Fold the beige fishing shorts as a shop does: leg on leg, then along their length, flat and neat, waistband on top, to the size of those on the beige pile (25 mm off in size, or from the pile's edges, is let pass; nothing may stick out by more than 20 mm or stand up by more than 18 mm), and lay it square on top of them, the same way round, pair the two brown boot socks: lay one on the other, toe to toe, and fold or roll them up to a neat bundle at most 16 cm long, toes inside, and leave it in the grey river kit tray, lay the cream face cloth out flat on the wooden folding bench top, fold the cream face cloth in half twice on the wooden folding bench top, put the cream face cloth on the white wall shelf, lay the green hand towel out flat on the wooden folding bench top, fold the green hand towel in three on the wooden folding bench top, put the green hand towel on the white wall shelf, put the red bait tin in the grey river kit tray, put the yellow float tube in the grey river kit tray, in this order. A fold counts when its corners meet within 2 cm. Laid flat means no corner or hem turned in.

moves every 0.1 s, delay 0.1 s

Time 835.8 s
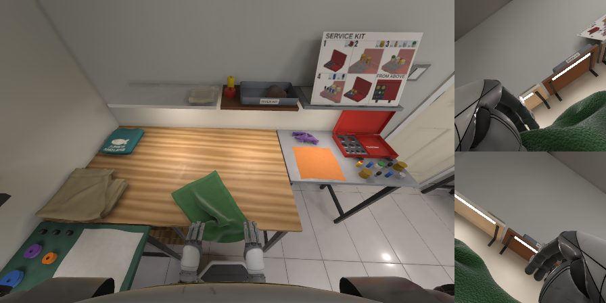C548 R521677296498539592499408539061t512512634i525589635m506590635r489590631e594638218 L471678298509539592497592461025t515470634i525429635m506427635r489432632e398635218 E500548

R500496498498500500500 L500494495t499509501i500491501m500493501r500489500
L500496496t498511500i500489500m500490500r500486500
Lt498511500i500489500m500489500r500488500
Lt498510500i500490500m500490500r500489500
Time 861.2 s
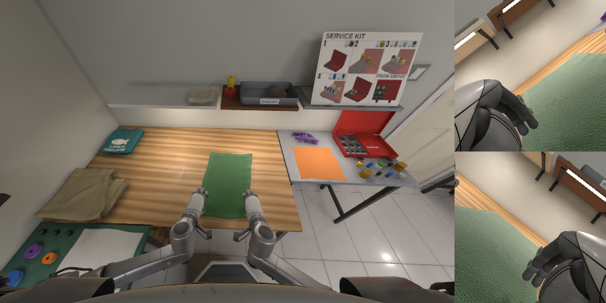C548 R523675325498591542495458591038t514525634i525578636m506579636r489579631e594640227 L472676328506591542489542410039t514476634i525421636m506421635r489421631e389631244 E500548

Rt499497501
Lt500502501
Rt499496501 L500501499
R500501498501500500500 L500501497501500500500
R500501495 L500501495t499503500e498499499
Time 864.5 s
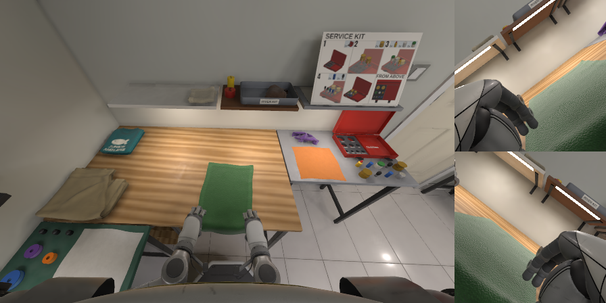C548 R522676304497586551495449586042t514520634i525578636m506579636r489579631e597635208 L471675307507586551489552415040t514478634i525421636m506421635r489421631e385629227 E500548

Rt501506499
Rt501506499
hold
Ri500501500m500501500r500501500 Lt499507500i500498500m500498500r500498500
R500497502t500500499i500505500m500504500r500505500 L500499500t498511500i500495500m500495500r500495500
R500494502t499495500i500508500m500508500r500508500 L500497500t498515500i500492500m500492500r500492500
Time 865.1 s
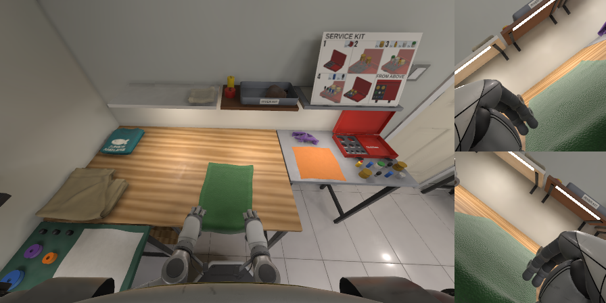C548 R522675304497586551495449586040t514523634i525579636m506579636r489580631e597635208 L471675307507586551489552415043t514479634i525420636m506420635r489420631e385629227 E500548

R500491500502500501500t498490500i500510499m500510499r500510500 L500492499502500500500t497517499i500490500m500490500r500490500
R500488497505500501500t498487501i500510500m500510500r500510500e505498500 L500488497505500500500t498514499i500491500m500491500r500491500e496497500
R499489493508500500500 L500489493508500499500t500503500
R499494491510500500500i500503500m500503500 L500493491509500499500t501495501
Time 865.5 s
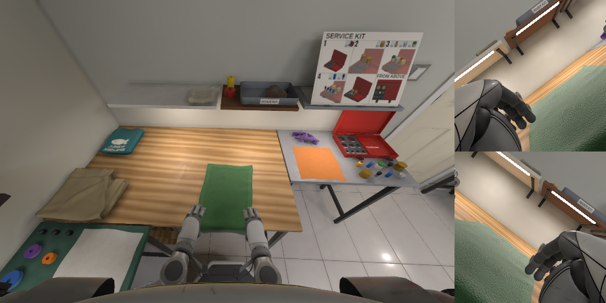C548 R522671303497583555496445583063t512512634i525591636m507591635r489592631e597634207 L471671306507583555489555418073t511499633i525409636m507409635r489408631e385628227 E500548

R499498488510500501500 L499497488510499499500t501493501
R499499486510500501500 L499499486510499499500t501495500
R499500485510501501500 L500500484510500498500
R499501484511501500500 L500501482511500498500
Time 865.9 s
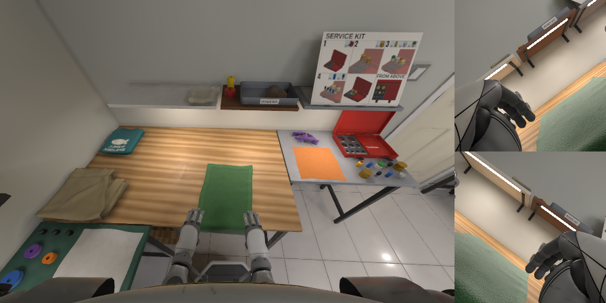C548 R521669299497574567496433574068t512509634i525592635m507593635r489593631e599633206 L470669301508574566491567426068t512491634i525408636m507408635r489407631e384628224 E500548

R498501484511500500500 L499501483511499499500
R498501486510500501500 L499501486510499499500
R500503489509500501500 L500502489509500499500
R500504492508501500500 L500504491509500499500
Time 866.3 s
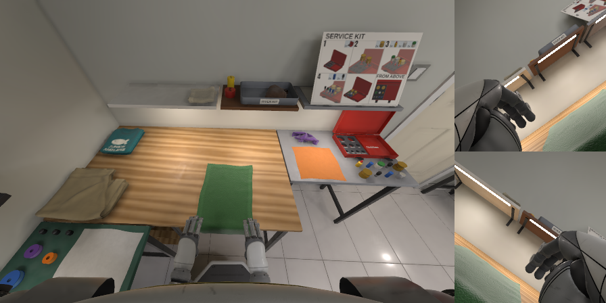C548 R521669293497563578498422563068t512509634i525592635m507593635r489593631e600633206 L470669295509563577493578438067t512491634i525408636m507408635r489407631e385628221 E500548

R499507493508501500500 L500507492508499499500
R499510493508500500500 L500510493508499499500
R499513494508500500500 L500513493508500499500
R499516495508501501500 L500516494508500499500
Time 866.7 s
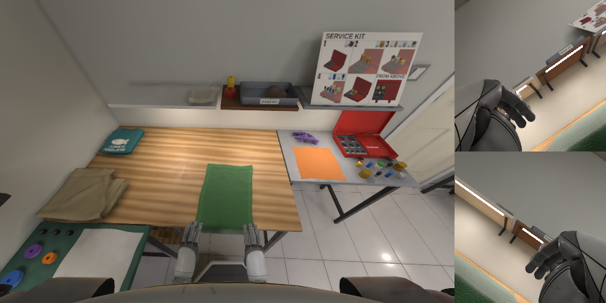C548 R520672290497552585498415552068t512509634i525592635m507593635r489593631e599634208 L470672292509552585495585448067t512491634i525408636m507408635r489407631e388629221 E500548

R499519495508501501500 L500519495507499500500
R500521496507500500500 L500520496507499500500
R500518498506500500500 L500517498506499500500
R501514499504501500500 L501513499505500499500
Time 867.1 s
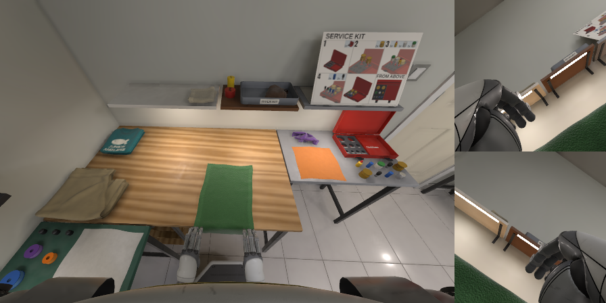C548 R520680288497542591499409542068t512509634i525592635m507593635r489593631e594637211 L470680290509542590496591458067t512491634i525408636m507408635r489407631e393633222 E500548

R500508499502501500500 L500508499
L500503499
hold
hold
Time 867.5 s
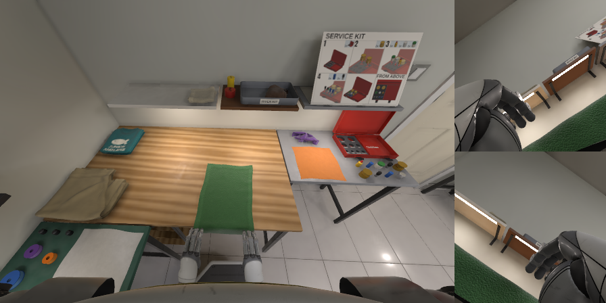C548 R520683288498539592499408539068t512509634i525592635m507593635r489593631e590639213 L470683290510539592497592461067t512491634i525408636m507408635r489407631e397635223 E500548

hold
hold
L500500500
L499501501
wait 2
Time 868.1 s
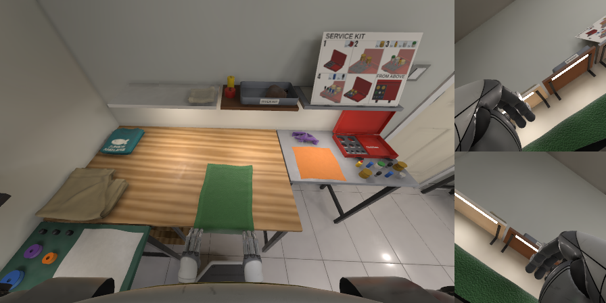C548 R520683288498539592499408539068t512509634i525592635m507593635r489593631e590639213 L470683290510539592496592461067t512491634i525408636m507408635r489407631e397635223 E500548

hold
R501503504 L501501504
R502506509 L501503509
R502507511 L501503512
R501506511 L501503512
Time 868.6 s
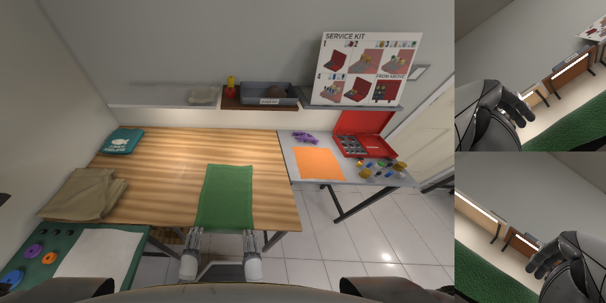C548 R521685291498539592500408539068t512509634i525592635m507593635r489593631e590640215 L470684293510539592496592461067t512491634i525408636m507408635r489407631e397636225 E500548

R501503510 L501502511
R501501510 L501500511
R501500509 L501499510
R501499510 L501499510
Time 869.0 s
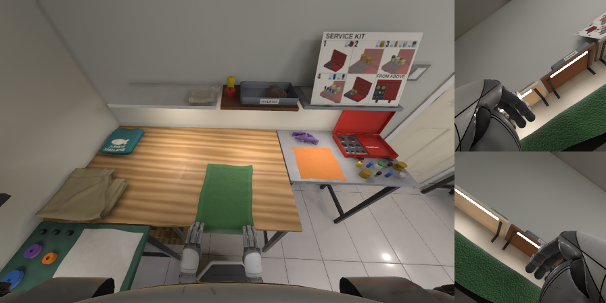C548 R521686295498539592499408539068t512509634i525592635m507593635r489593631e589640217 L470685298510539592496592461067t512491634i525408636m507408635r489407631e398636227 E500548

R501499510 L501500510
R501499510 L501500511
R502499510 L501499510
R502499509 L501499509
